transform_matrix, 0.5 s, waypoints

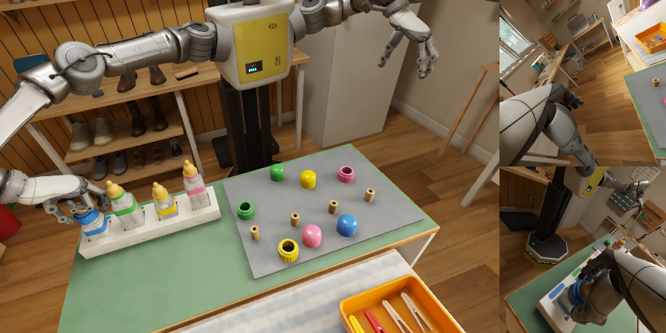R 484 -686 956, 0 -1 -100, -16 99 -1, 55, tips 13 15 134, 26 85 136, 7 86 135, -11 45 65. L 531 241 1096, 0 0 -100, -96 -29 0, 104, tips 9 10 133, 25 -112 135, 7 -113 135, -11 -113 131. Base. Camera 1024 -445 1413, -70 26 -66, 42 90 -9
right matrix: -0.986 -0.164 0.000 0.484 -0.164 0.986 -0.005 -0.686 0.001 -0.005 -1.000 0.956; gripper: 0.055; thumb: 0.013 0.015 0.134; index: 0.026 0.085 0.136; middle: 0.007 0.086 0.135; ring: -0.011 0.045 0.065
left matrix: 0.289 -0.957 0.002 0.531 -0.957 -0.289 0.004 0.241 -0.003 -0.003 -1.000 1.096; gripper: 0.104; thumb: 0.009 0.010 0.133; index: 0.025 -0.112 0.135; middle: 0.007 -0.113 0.135; ring: -0.011 -0.113 0.131
base: 0.000 0.000 0.000

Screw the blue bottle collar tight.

right matrix: -0.354 -0.935 -0.010 0.485 -0.935 0.354 -0.005 -0.685 0.009 0.007 -1.000 0.957; gripper: 0.054; thumb: 0.013 0.016 0.134; index: 0.026 0.086 0.136; middle: 0.007 0.087 0.135; ring: -0.011 0.044 0.071
left matrix: 0.285 -0.959 0.002 0.530 -0.959 -0.285 0.002 0.241 -0.002 -0.003 -1.000 1.096
base: 0.000 0.001 0.000
